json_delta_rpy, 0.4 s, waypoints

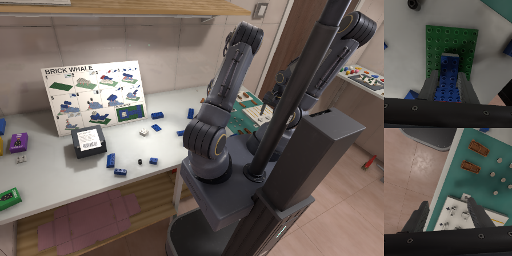R 235 -330 922, 0 0 -100, 90 43 0, 66. L 347 -48 853, 0 0 -100, -91 -42 0, 34. Base. Camera -347 538 1551, 64 -44 -63, -47 -87 13

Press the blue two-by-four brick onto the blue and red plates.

{"right": {"position": {"x": -5.7, "y": 0.1, "z": 0.3}, "rotation": {"roll": 0.1, "pitch": 0.1, "yaw": -0.7}}, "left": {"position": {"x": 44.9, "y": 43.0, "z": 20.8}, "rotation": {"roll": 0.0, "pitch": 0.0, "yaw": -5.6}, "grip": 0.26}, "base": {"forward": -0.4, "left": 0.2, "turn_left": 0.0}}
